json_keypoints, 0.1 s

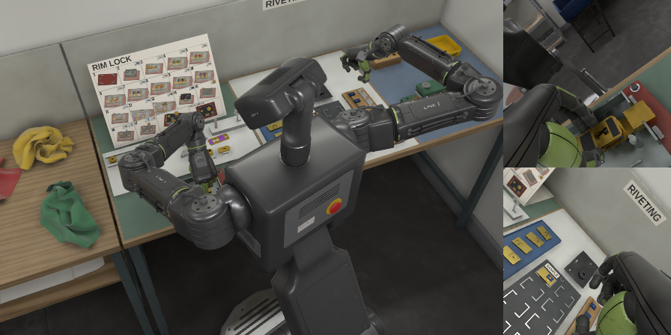R 299 -488 1098, 0 1 -100, 100 -1 0, 22, tips 16 21 107, 16 73 108, 6 43 74, -10 40 66, -22 39 60. L 387 57 860, -2 5 -100, 95 -30 -3, 25, tips 15 -24 125, 24 -64 125, 7 -63 125, -10 -43 56, -22 -41 51. Base. Camera -542 517 2169, 53 -38 -76, -60 -80 -2
{"right": {"points": [298.2, -488.6, 1218.3, 277.4, -487.5, 1098.2, 319.7, -487.8, 1098.3], "thumb": [16.4, 21.1, 106.6], "index": [16.4, 73.2, 108.1], "middle": [6.3, 43.4, 74.4], "ring": [-10.0, 39.9, 66.0], "little": [-21.6, 38.8, 59.7]}, "left": {"points": [388.9, 52.0, 979.6, 408.4, 50.6, 859.1, 365.6, 64.1, 860.4], "thumb": [15.4, -23.6, 124.7], "index": [24.2, -63.6, 125.4], "middle": [6.5, -63.4, 124.8], "ring": [-10.0, -42.7, 56.0], "little": [-21.6, -41.5, 50.7]}, "base": [0.0, 0.0, 0.000]}

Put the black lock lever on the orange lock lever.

{"right": {"points": [298.1, -488.6, 1218.3, 277.1, -487.5, 1098.3, 319.8, -487.8, 1098.4], "thumb": [17.0, 20.5, 106.5], "index": [17.1, 74.0, 108.1], "middle": [6.3, 43.9, 73.9], "ring": [-10.1, 39.9, 66.1], "little": [-21.2, 38.9, 59.4]}, "left": {"points": [387.6, 52.6, 979.7, 401.6, 52.6, 859.5, 371.2, 62.5, 860.2], "thumb": [15.9, -22.5, 124.7], "index": [24.2, -64.1, 125.4], "middle": [6.6, -63.9, 124.8], "ring": [-10.3, -42.5, 56.1], "little": [-21.2, -41.5, 50.7]}, "base": [-0.2, 0.1, 0.000]}
